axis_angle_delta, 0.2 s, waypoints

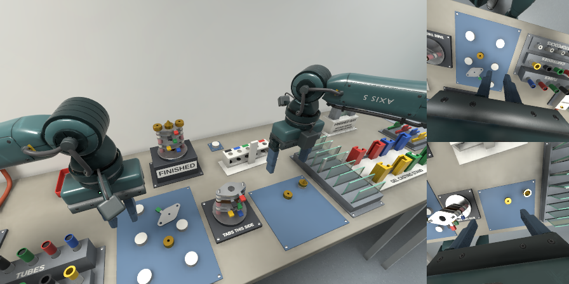R 499 -193 152, 0 0 -100, 39 -92 0, 94. L 339 172 157, 1 0 -100, -35 94 0, 26. Base. Head 0 37. Camera 116 -1 506, 80 0 -60, -1 -100 0

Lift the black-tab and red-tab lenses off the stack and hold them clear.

right position: -1.5 5.1 0.7; rotation: 0.01 0.50 -0.86 1.0
left position: 0.0 0.0 0.0; rotation: -0.09 -0.18 0.98 0.1
base: 0.0 0.0 0.0
